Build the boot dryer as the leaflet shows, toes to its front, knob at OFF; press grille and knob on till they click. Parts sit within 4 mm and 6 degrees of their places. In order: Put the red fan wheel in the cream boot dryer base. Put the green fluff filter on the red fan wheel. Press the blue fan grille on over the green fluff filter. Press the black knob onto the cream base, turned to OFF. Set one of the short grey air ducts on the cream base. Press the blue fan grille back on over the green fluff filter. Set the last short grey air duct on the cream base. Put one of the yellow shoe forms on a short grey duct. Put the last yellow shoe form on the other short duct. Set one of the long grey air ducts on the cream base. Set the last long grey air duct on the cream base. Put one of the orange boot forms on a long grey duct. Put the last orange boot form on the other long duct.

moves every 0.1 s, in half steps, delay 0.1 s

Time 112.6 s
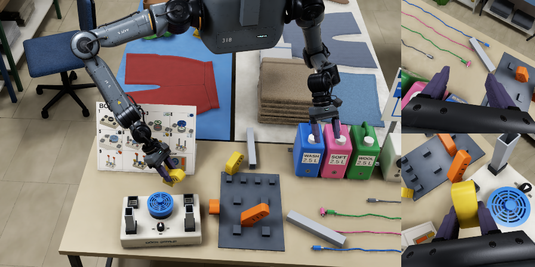C545 R474847537550581469446500416037e402733591 L621815558518579441404500471071e626798672

R466474449500538500500
R467474450500536500500
R465474450500536500500
R466474449497538501500
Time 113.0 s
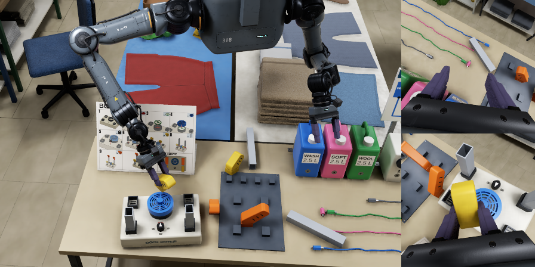C545 R467841526539581456425501434037e401730593 L621815558518579441404500471071e626798672

R466474449497538501500
R465474450500538500500
R463474449500538500500
R464474452500536500500
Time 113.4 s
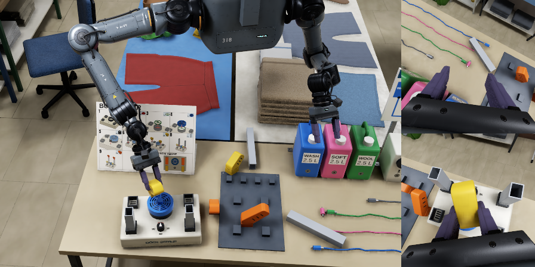C545 R460836516527580447410500456037e400730593 L621815558518579441404500471071e626798672

R465474450500536500500
R465478450500536500500
R466482456499534502500
R474494466499528502500
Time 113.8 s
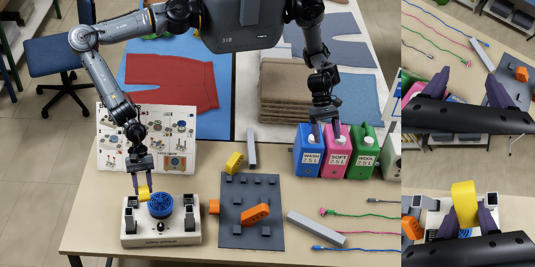C545 R452831505511580442402500482037e401730591 L621815558518579441404500471071e626798672

R483508478500518500500
R493508489500508500500
hold
hold
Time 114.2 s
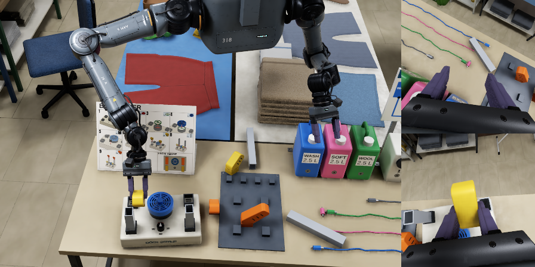C545 R449831500504580440400500493037e403731588 L621815558518579441404500471071e626798672

R478506486493500500500
R457512474487502499500
R453512474487500499500
R460510478488500500500
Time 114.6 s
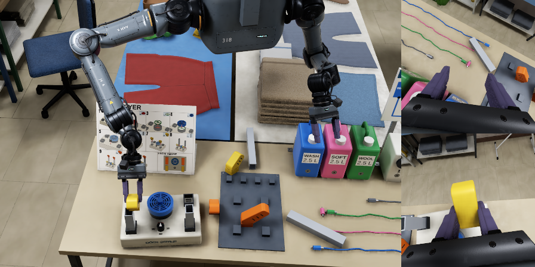C545 R443833497504576436400500494037e402732588 L621815558518579441404500471071e626798672

R478512486491500499500
R493516496
R500516500
R500516500
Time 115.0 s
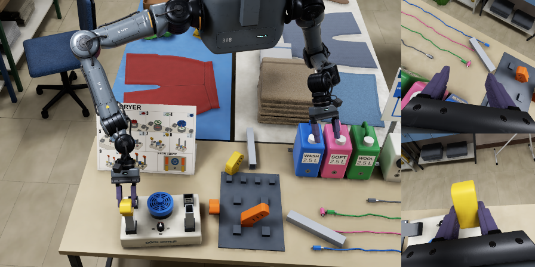C545 R439836494504573432400500494037e403733588 L621815558518579441404500471071e626798672

R500510500
hold
hold
R500510500e503498490
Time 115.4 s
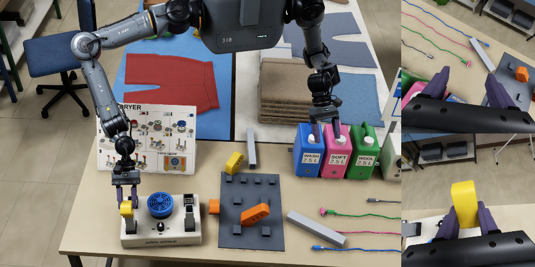C545 R439838494504573432400500494037e403734587 L621815558518579441404500471071e626798672

R500518500
R501518498
R501518503
R499510502
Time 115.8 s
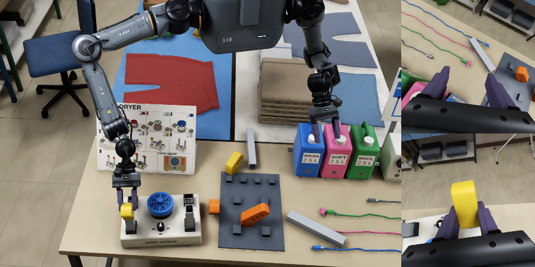C545 R439841494504573432400500494037e404735585 L621815558518579441404500471071e626798672

hold
hold
R500502500500500500516
R500500500500500500522
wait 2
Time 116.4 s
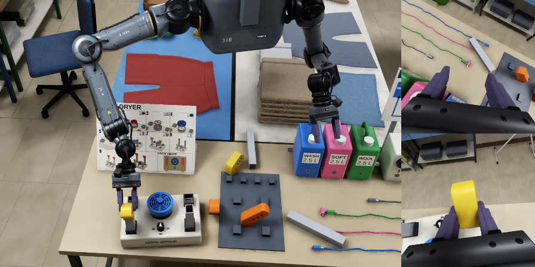C545 R439841494505573432400500494037e404735585 L621815558518579441404500471071e626798672

hold
hold
hold
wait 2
R500478516
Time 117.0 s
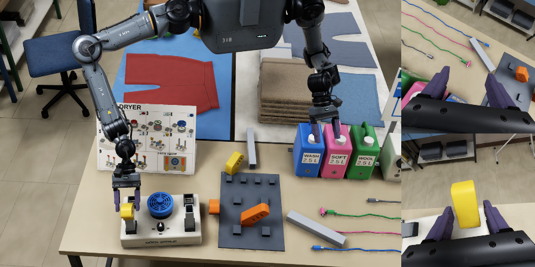C545 R439841494505573432400500494059e404735585 L621815558518579441404500471071e626798672

R502456532500498500500
R514456546502492501500
R532468555502484501500
R547484554503474499500
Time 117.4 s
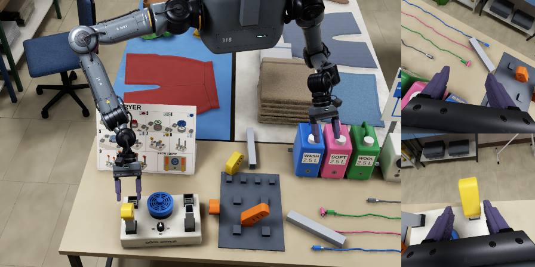C545 R442833502507574433401500489059e401730591 L621815558518579441404500471071e626798672

R553500551504466500511
R558508547504464500500
R559510545504464500500
R557514544504462500500
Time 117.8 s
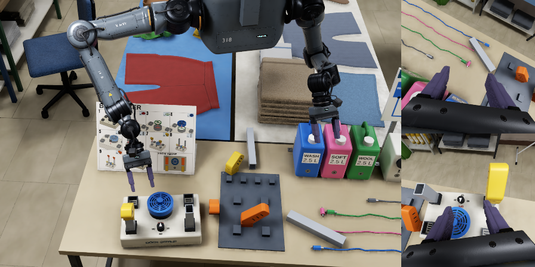C545 R455834515525576440408500462070e399728596 L621815558518579441404500471071e626798672

R556516546504462500500
R559516545503462502500
R559516545503462502500
R557518544503464502500
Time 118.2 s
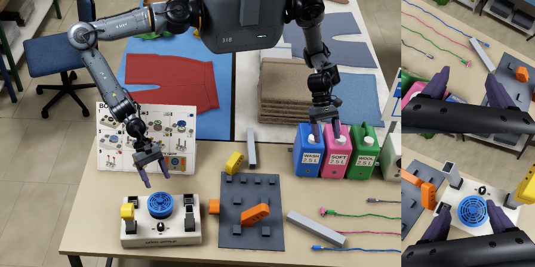C545 R466837524538578450420500440070e400729595 L621815558518579441404500471071e626798672

R556518546503464502500
R556516546503462502500
R557516544503462502500
R555518545502464504500
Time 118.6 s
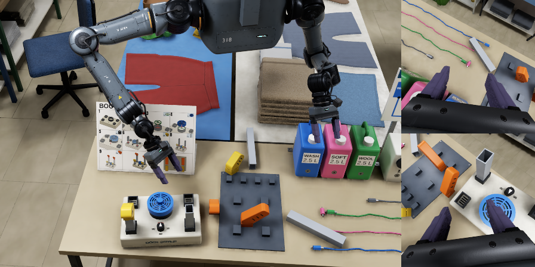C545 R479840534549579464441500420070e401731592 L621815558518579441404500471071e626798672

R555518545501464503500
R554516547502462504500e515516467
R555516545502462504500 Le496502500
R554516542501464503500
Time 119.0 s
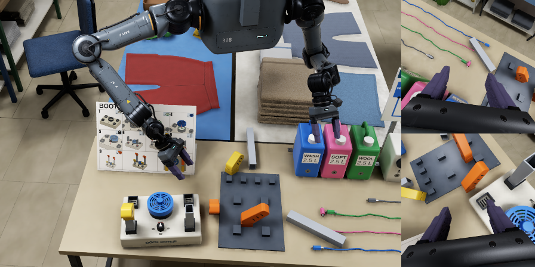C545 R491844544555581480466500406070e404735586 L621815558518579441404500471071e625799672

R554520549502464504500
R553518548502464504500
R552516546501462503500
R552516546500462504500
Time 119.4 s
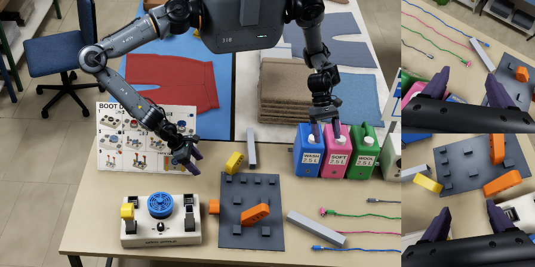C545 R503848555556583496493500400070e409740578 L621815558518579441404500471071e626798672

R552516546500464504500
R552516546500464504500
R550518545501464503500
R551518543501462503500
